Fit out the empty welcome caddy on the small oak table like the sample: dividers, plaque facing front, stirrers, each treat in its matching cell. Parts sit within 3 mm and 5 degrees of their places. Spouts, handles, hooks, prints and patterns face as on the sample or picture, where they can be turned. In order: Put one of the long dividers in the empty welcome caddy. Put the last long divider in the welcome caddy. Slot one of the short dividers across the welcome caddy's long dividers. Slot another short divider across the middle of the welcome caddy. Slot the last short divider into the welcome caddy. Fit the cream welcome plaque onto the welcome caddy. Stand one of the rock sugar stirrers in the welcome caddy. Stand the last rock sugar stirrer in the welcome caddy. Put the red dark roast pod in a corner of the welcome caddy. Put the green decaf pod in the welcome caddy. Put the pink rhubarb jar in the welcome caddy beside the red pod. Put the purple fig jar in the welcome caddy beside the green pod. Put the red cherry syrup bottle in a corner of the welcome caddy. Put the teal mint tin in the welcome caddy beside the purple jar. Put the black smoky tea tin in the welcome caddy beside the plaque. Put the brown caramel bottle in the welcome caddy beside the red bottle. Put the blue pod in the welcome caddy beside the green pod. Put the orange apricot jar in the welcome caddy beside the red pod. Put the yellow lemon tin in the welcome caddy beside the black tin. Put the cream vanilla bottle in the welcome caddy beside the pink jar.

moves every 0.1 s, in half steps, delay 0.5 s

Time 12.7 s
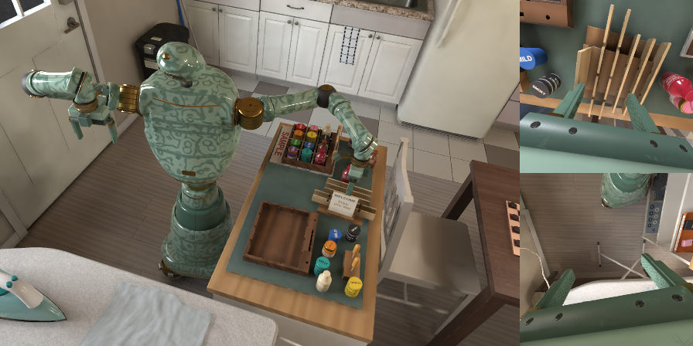C545 R375709493500600501599500489110e319680529 L604759495499600494537506593039e579700565

L425534535509500497500e488492531
L435564530507500499500e493502521
L453578521506500500500e500514508
L472576514503500500500e503516500
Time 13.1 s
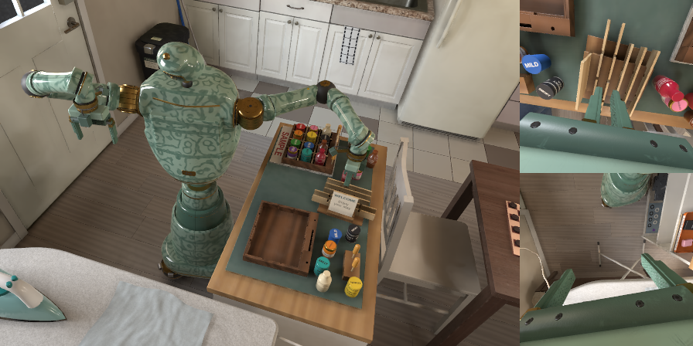C545 R375709493500600501599500489110e319680529 L597753498500600497537503593015e577696570

L484560507e504514496
L493536504e503512497
L499516501
hold
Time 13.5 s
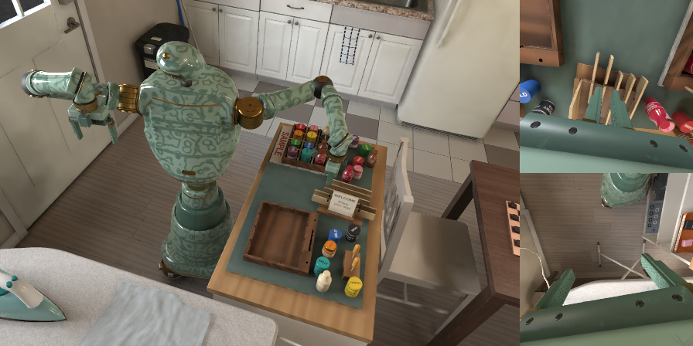C545 R375709493500600501599500489110e319680529 L583765504502600502537497593015e576697574

L500500500
hold
hold
R500500500 L500504500
